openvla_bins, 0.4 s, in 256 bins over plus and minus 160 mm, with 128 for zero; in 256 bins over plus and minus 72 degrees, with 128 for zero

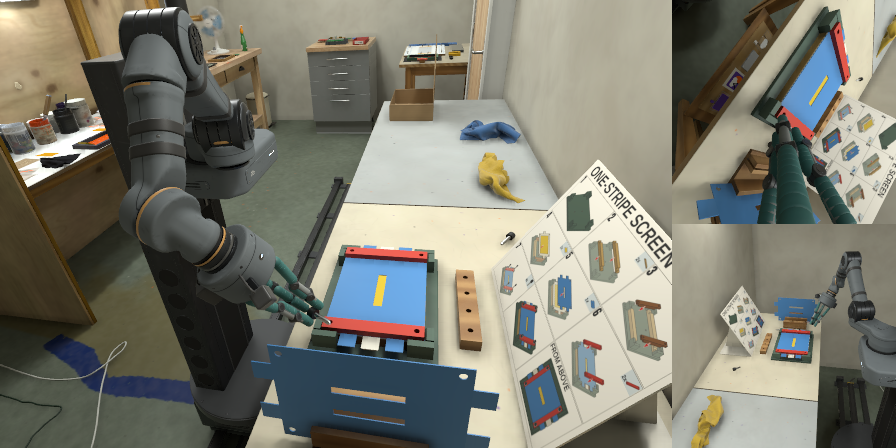R -48 146 681, 57 53 63, 13 -81 56, 20. Base. Camera 572, -7 -85 -52

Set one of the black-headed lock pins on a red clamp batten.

135 118 129 174 170 146 19 128 128 128
